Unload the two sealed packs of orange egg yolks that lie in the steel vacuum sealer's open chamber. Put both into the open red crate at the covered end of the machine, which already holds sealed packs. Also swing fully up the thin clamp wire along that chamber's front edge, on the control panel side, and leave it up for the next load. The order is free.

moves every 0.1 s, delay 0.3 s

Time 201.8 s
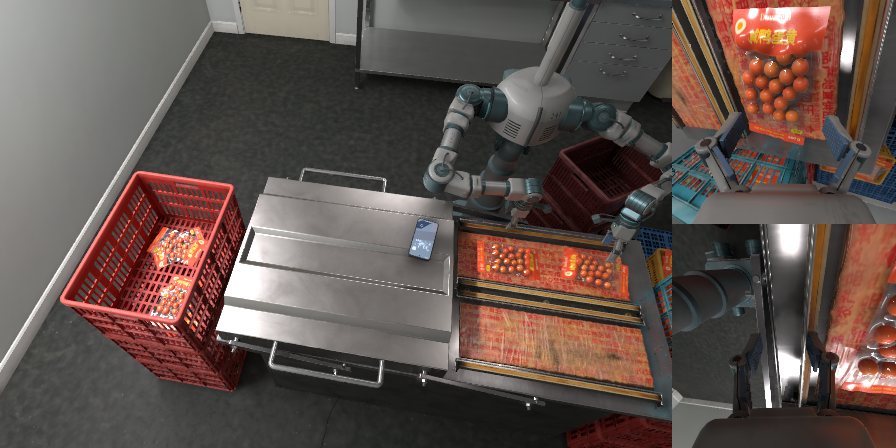C556 R668841488502599513483513402056e587782494 L741828444488593467533536588096e809789512

R500501509497500500500
R501501507497500500500
R500501505
R500500503499500501500
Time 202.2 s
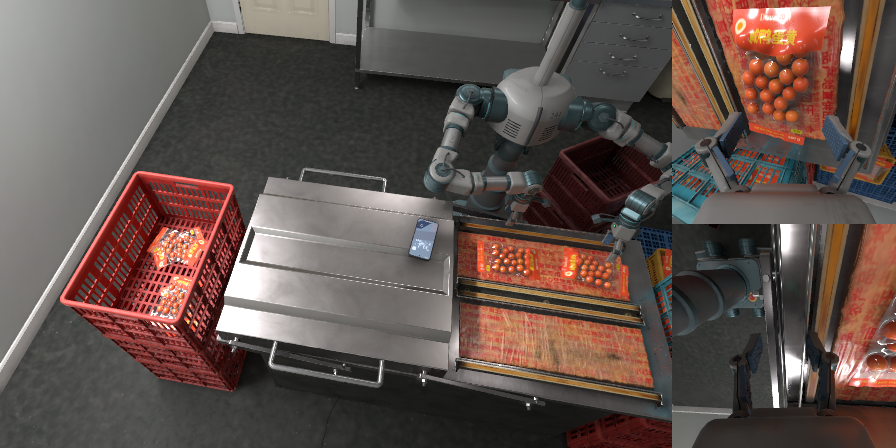C556 R668841493500600506483506402056e588782494 L741828444488593466532536588096e809789512

R499497502
R499488500
R498479494499499499540
R496477480494500500500
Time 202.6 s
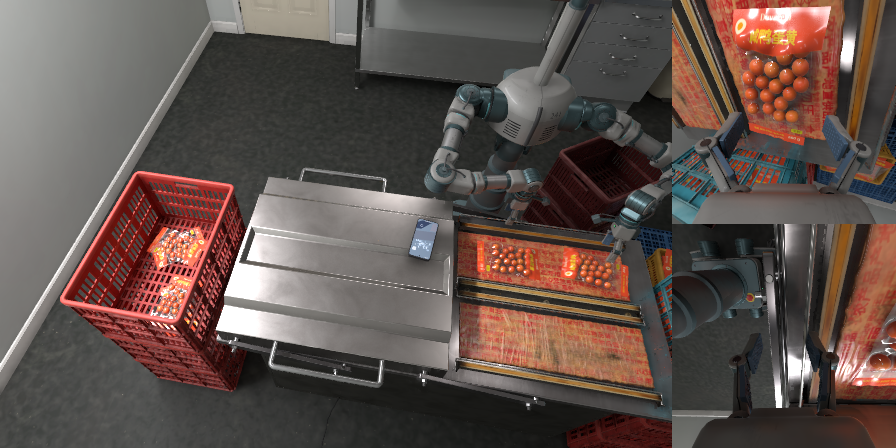C556 R669842494499600503483503402056e589782493 L741828444488593467532536588096e809789512

R494482466489500502500
R493487456485500503500
R493490452484500503500
R492491452483500502500
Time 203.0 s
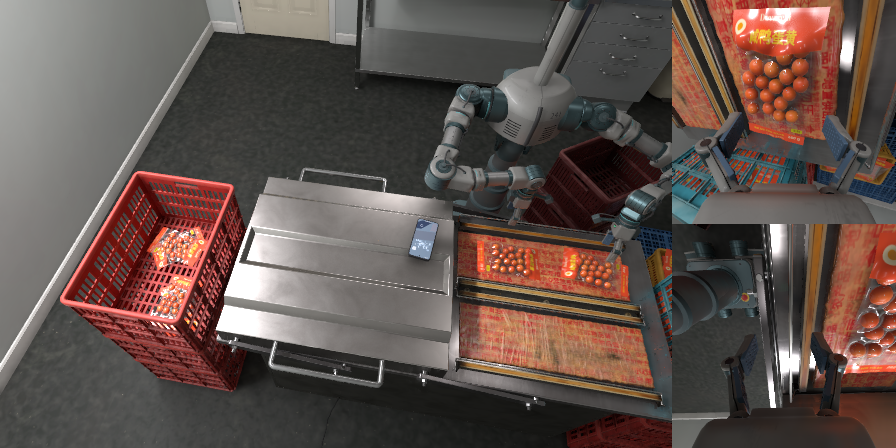C556 R667834485499600495483495402086e588776493 L741828444488593466533536588096e809789512

R492491456484500502500
R494493466487500502500
R496495476491500501500
R498497488495500500500
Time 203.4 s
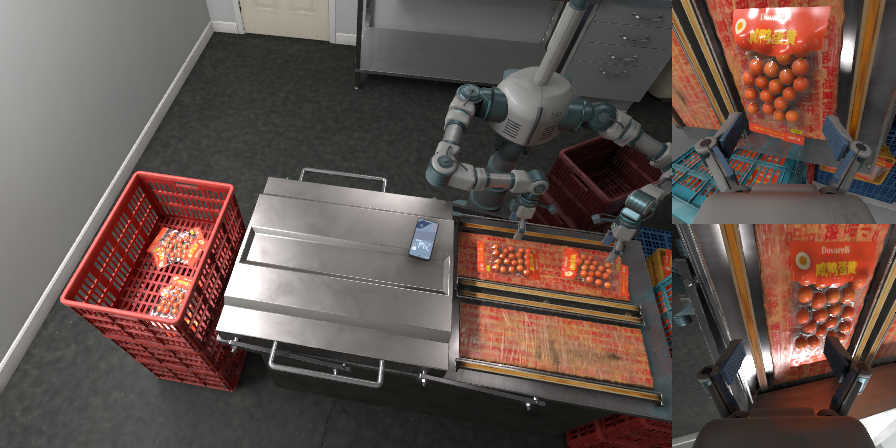C556 R664831467495597475484475405096e588772492 L741828444488593466532536588096e809789512

R498498497
R499499501499500500500
hold
R499500501 L499500501
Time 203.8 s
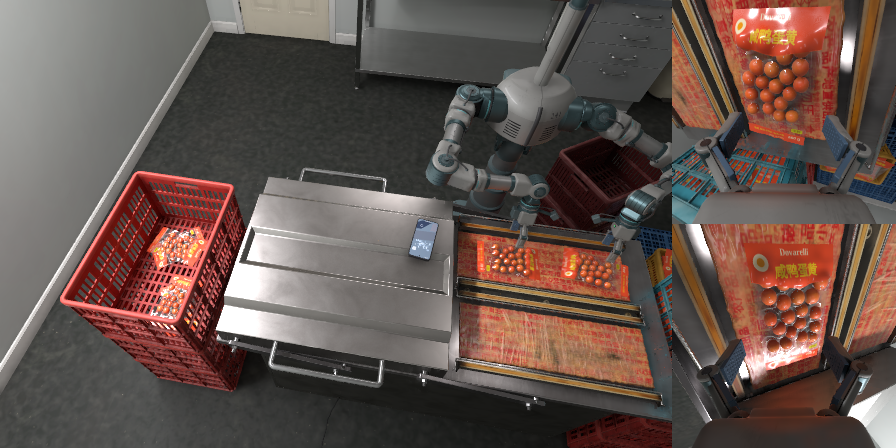C556 R663829458493594465484465408096e588770492 L741828444488593467532536588096e809789512

R498508498 L498508499
R498517495 L497516497
R497523493499501500500 L496522496500501500500
R497524494 L497523496
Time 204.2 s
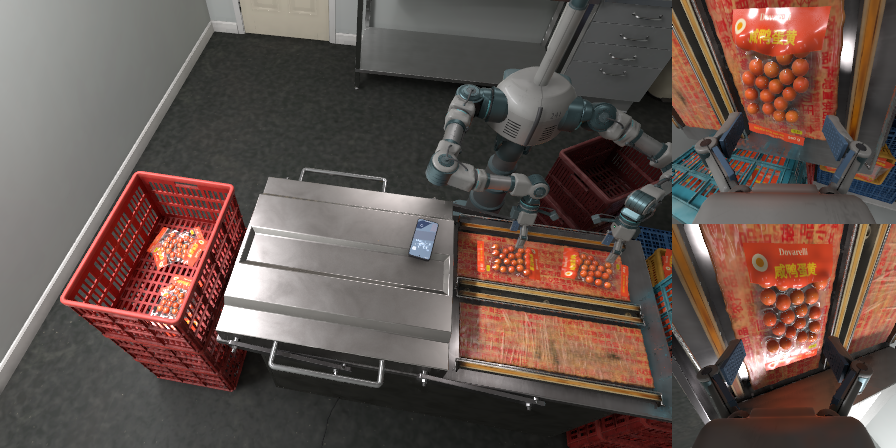C556 R663830458493593465484464408096e588771492 L741829444488593466532536588096e809789512

R497518496 L497518498
R499513498 L498512499
R499509499 L499509500
R499508500e501504500 L499508500
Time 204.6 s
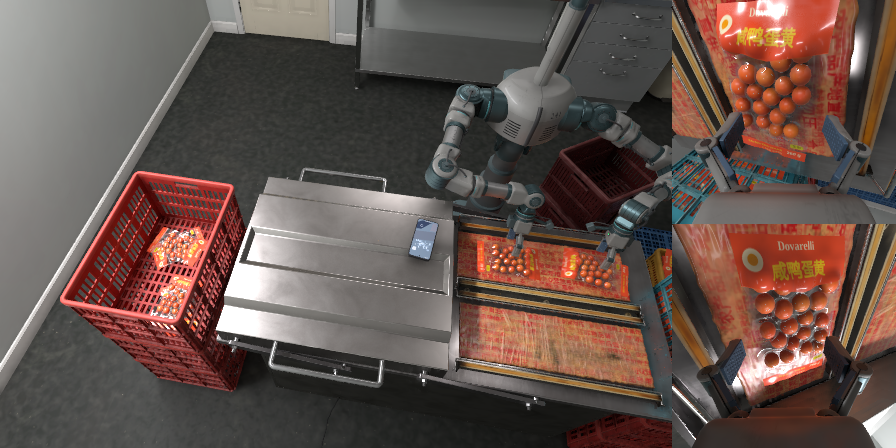C556 R662841455493593465484464408096e588777493 L740840441488594467533535587096e807794511

R499505501500500499500e500500500 L499504501
R499501501 L499500501
hold
hold
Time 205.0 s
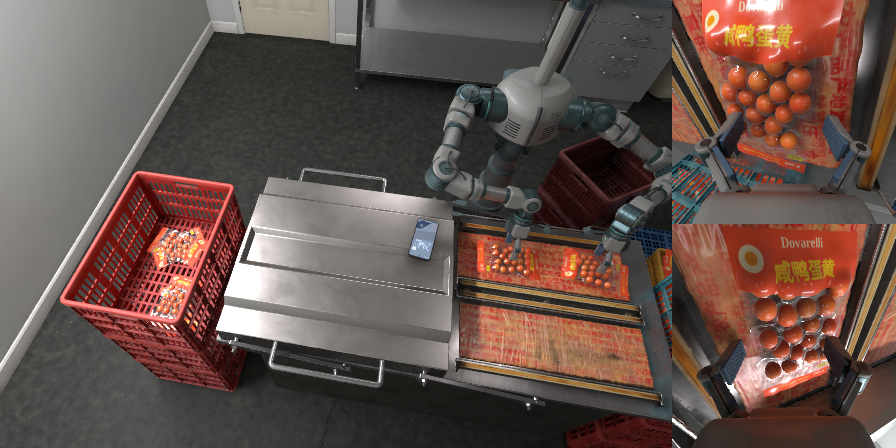C556 R662845454493593464483464408096e589778493 L740844441487593467533536587096e806796512

R499498501500500500460 L499498501500500500460
R499498501500500500460 L499498501500500500460
R500499501500500500460 L499498501500500500460
R500499501500500500460 L499500500499500500460
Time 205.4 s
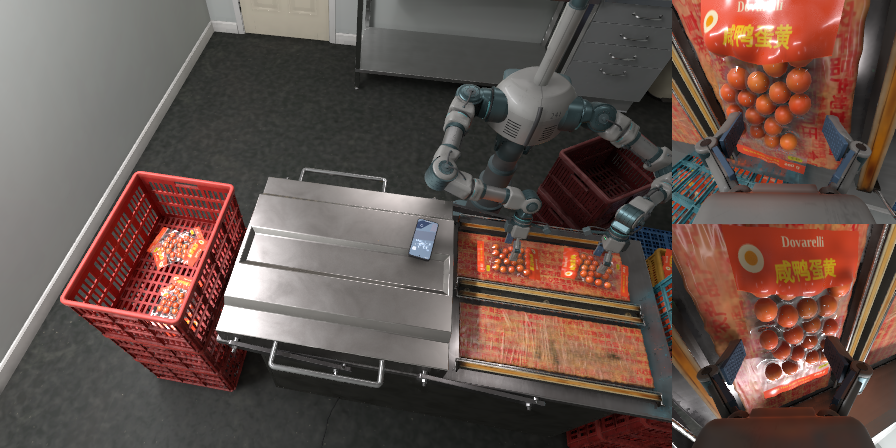C556 R662845454493593465483464408094e588778493 L739843441488593467533536587096e806795512

R499500500500500500460 L499501500500500500460
R499502501500500500490 L500502501500500500490
R500503502500500500490 L500504502501500500490
R500503502501500500490 L500504503501500500490
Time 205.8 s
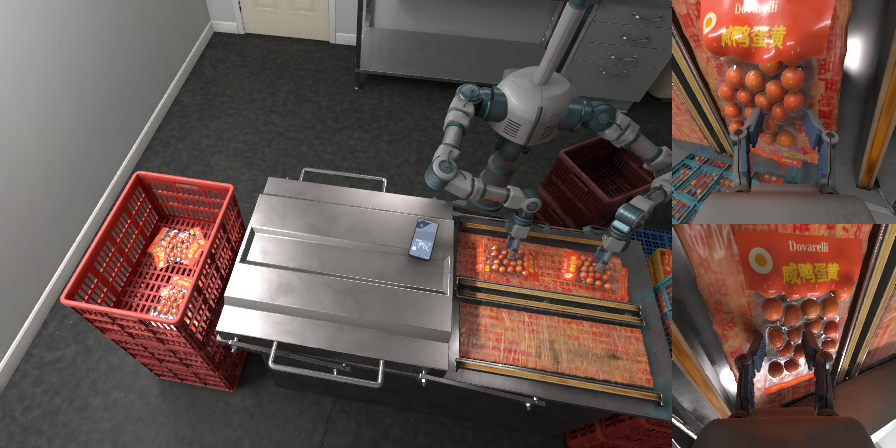C556 R661844454493593464483464408041e589778493 L739842441487593466533536587048e806795511

R500502502501500500490 L500503503501500500490
R500502502501500500490 L500504503502500499490
R500502502501500500490 L500504503502500499490
R500503502501500500490 L500504504502500499490
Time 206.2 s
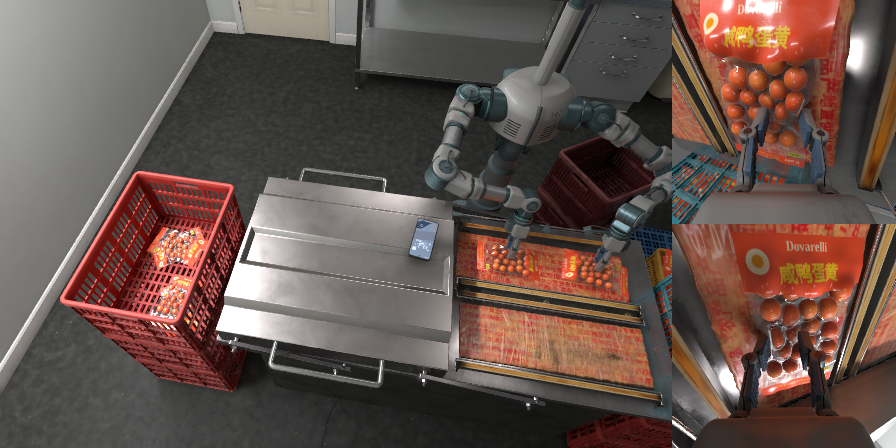C556 R661844454493593463483463409036e589778493 L739842440487593465533538587041e807795512

R500503502501500500490 L501504504502500499490
R500503503501500500490 L501504504502500499490
R500503503502499499490 L500504503502500500490
R500503503502499499490
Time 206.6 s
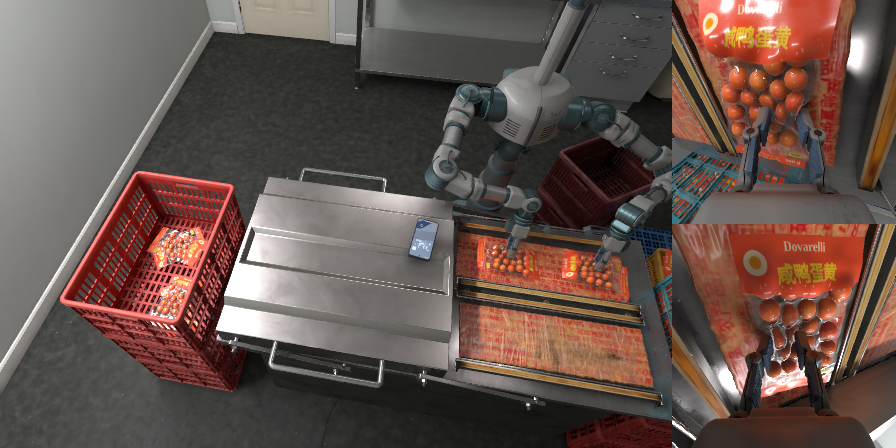C556 R661844454493593463483462409028e589777492 L739842440487593465533538587034e806795512

R500503503501500500490 L501504504502500499490
R500503503501500500490 L501504504502500499490
R500503503502500500490 L501504504502500499490
R500503503502500500490 L501504504502500499490
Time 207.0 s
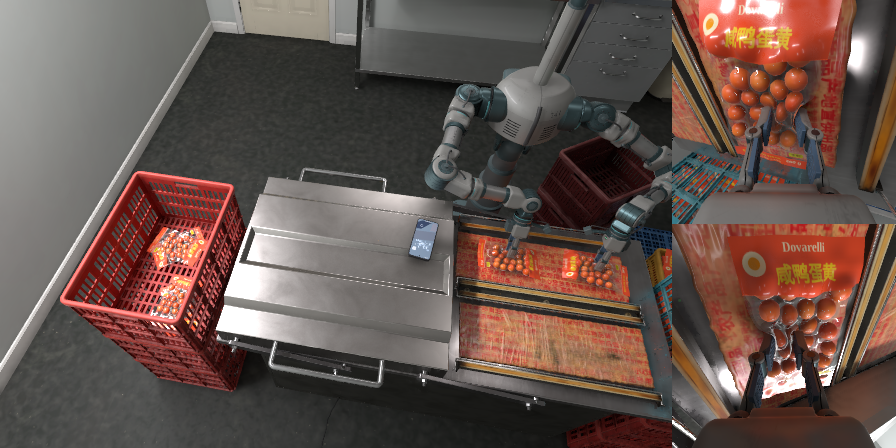C556 R661844454493593463483462409023e589777493 L739842440486593465533538587027e807795512

R500503503501500500490 L501504504502500499490
R500503503501500500490 L501504504503500499490
R500503503502500499491 L501504504503500499490
R500504503502500499491 L500505503502500499490
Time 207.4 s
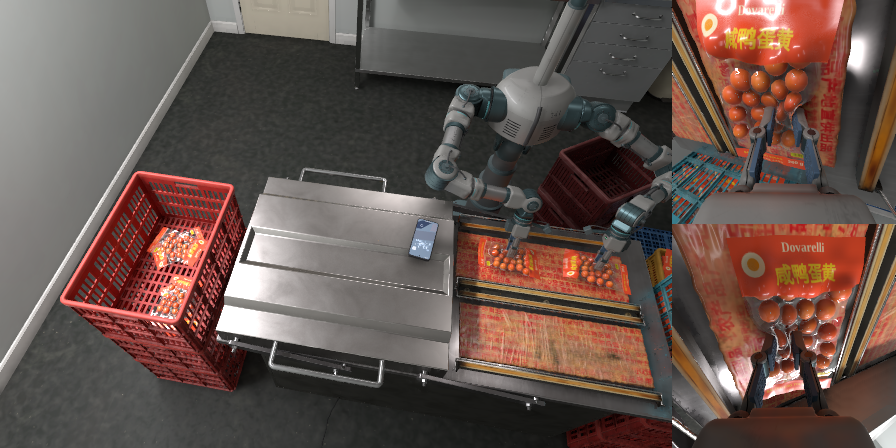C556 R661843454493593463483462409019e589777492 L739842440486592464533538586021e807795512

R500504503502500500491 L500505504502500499490
R500504503502499500492 L501504504502501499491
R500503503502499500492 L501505504502501499492
R500503503501500500493 L501505504502500499492
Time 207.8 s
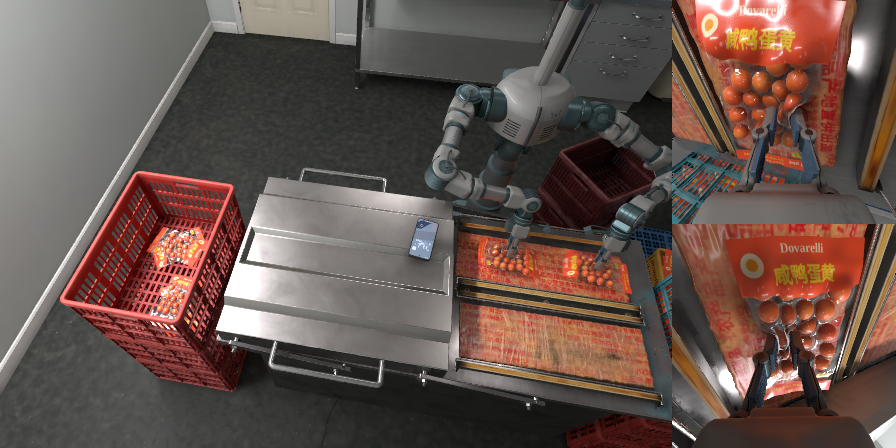C556 R661843454493593463483462409015e589777492 L739842440486593465532538587016e807795512

R500504503 L501504504503500499492
hold
hold
hold
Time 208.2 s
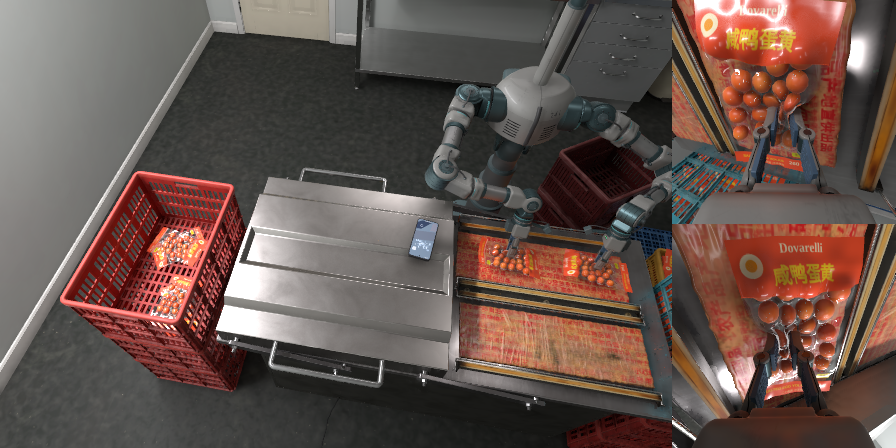C556 R661843454493593463483462409015e589777492 L739842440486592464533538586015e807795512

hold
R500494504 L501495504
R500483504 L501484505
R500471503 L501472504501498499500
R499461502501500499494 L499459502500497499500
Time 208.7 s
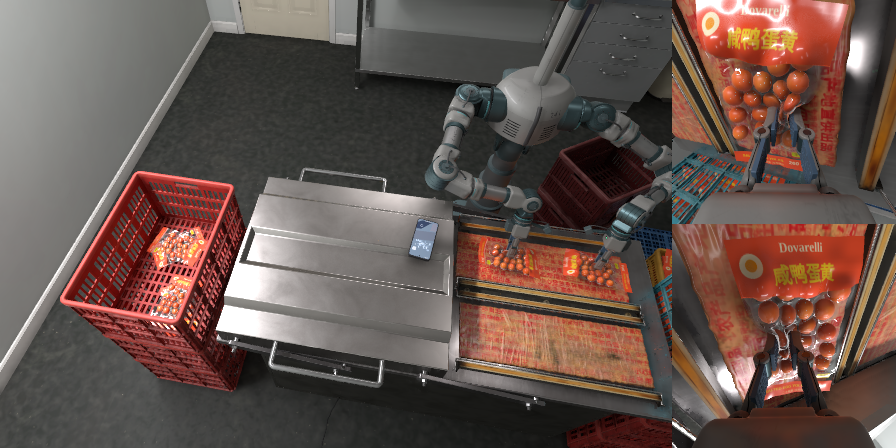C556 R661843454493593463483462409014e589777492 L739841441486593466533537587014e807795512

R499451503501500500494 L499450501500496499493
R499444502500500500494 L498443501500495500493
R499441502500499500500 L499441501500495500494
R499442502 L499442500500495500495
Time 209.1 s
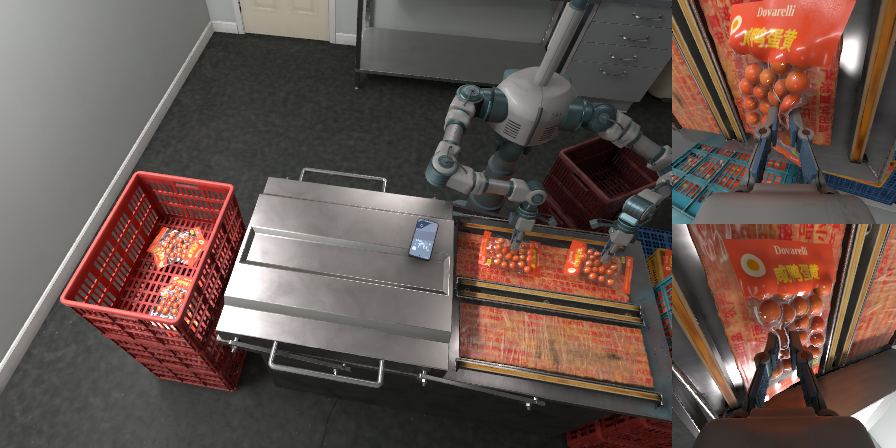C556 R662828454494594465483465408012e587769492 L740826441489594467530535589012e807791509

R499443502500500500500 L499442500500495499495e489486478
R499443501 L499442500501495499495e489479477
R499443501500500500500 L499443500501495500500e492470480
R499446502 L498446501500495500500e495465485
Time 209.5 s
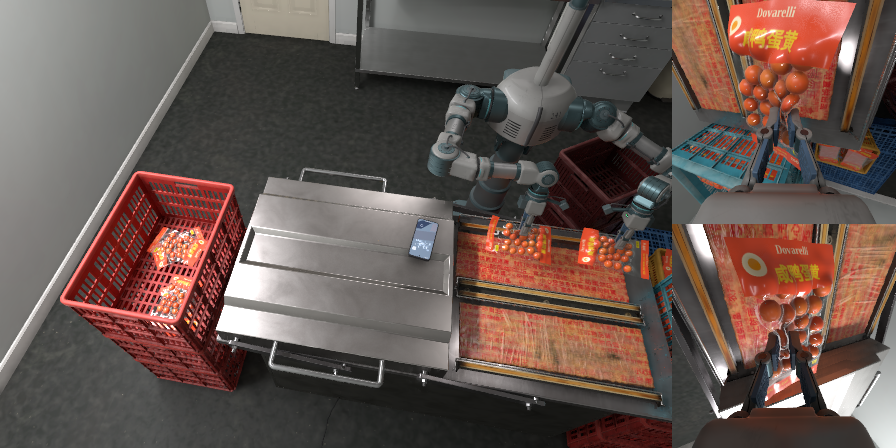C556 R662806455494594466484465408012e587759493 L740805441491594466524535591009e804787504

R500456502500500500500 L499456501e496470490
R500469502 L499469502499498500500e496477494
R499484501 L499484501500498500500e498488497
R499494501 L499493501
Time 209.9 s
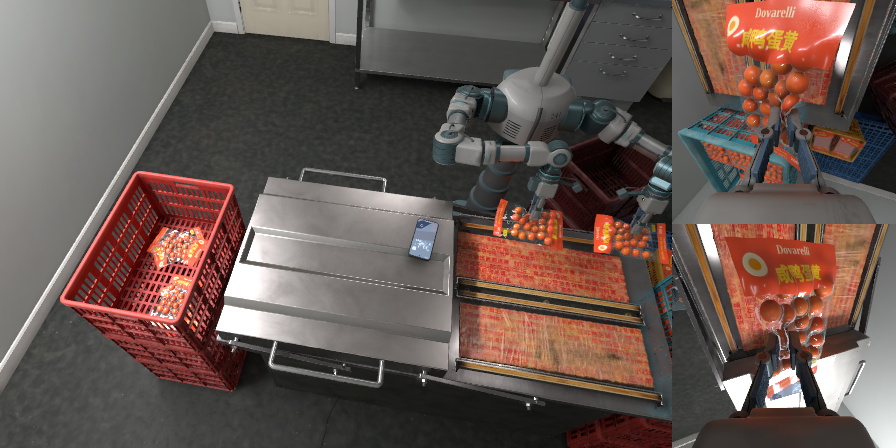C556 R662783454494594466484466407012e588747494 L740783441494594467518534592008e801775496

hold
hold
L499498502499500500500
hold
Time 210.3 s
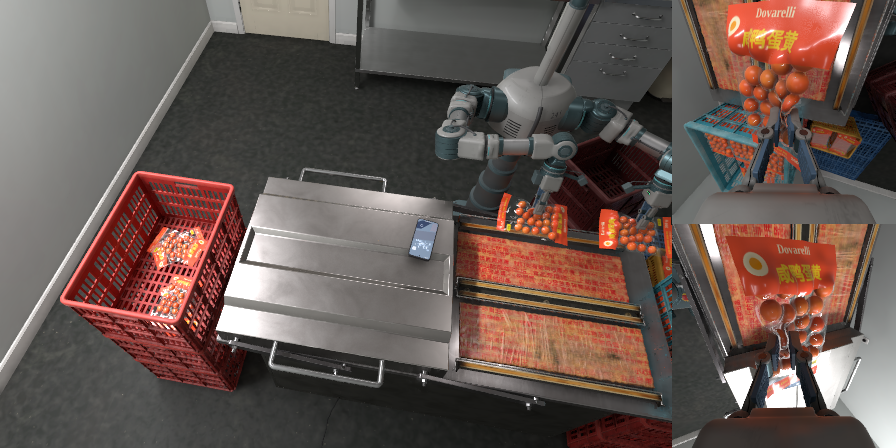C556 R662778454494594467484466407012e589743495 L740777441495594467516533593008e800769494

R498498502 L499497502
hold
hold
hold
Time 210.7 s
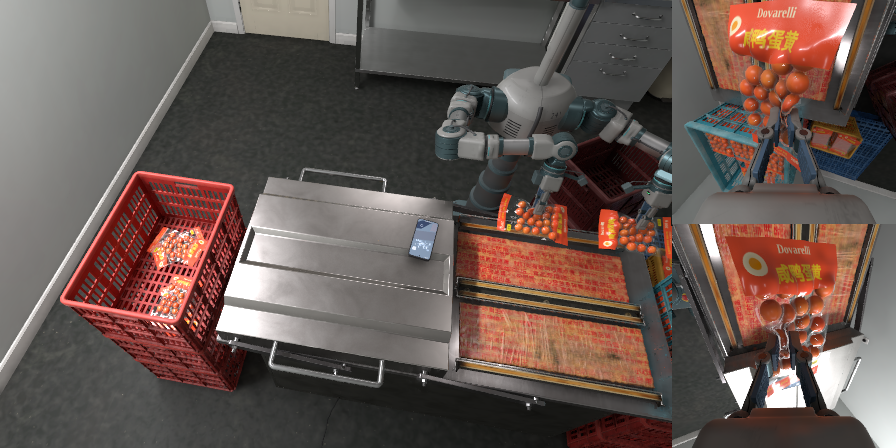C556 R662778455494594466484466407012e589743495 L740778441495594467516534593008e800769494

hold
hold
R499498502
hold
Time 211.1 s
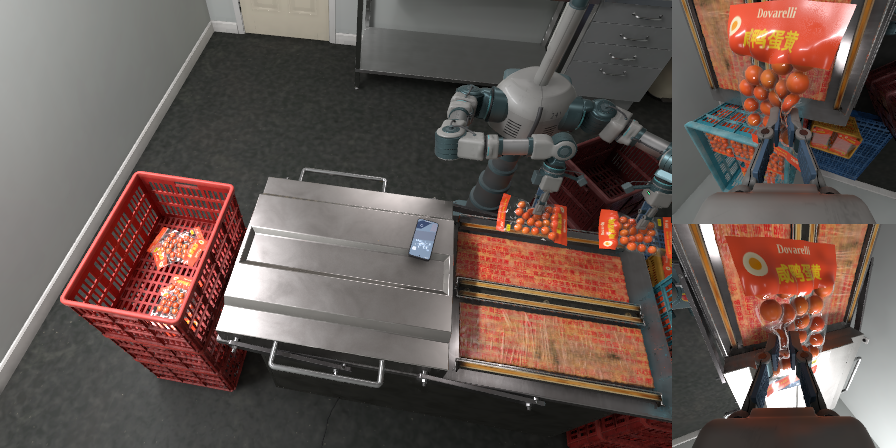C556 R662778455494594466484466407012e589743495 L740777441495594467516534593008e800769494

hold
hold
hold
hold
